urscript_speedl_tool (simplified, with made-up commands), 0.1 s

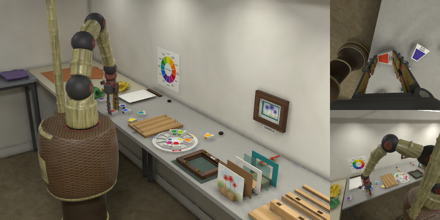R -343 993 2400, 0 100 0, 60 0 80, 47. Base. Camera 1846, 0 38 92, 100 0 0

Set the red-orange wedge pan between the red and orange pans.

speedl(in_tool([-0.019, -0.004, -0.107, 0.01, -0.01, 0.04]), a=5)
rq_move(176)
set_base([0.000, 0.000, 0.00])
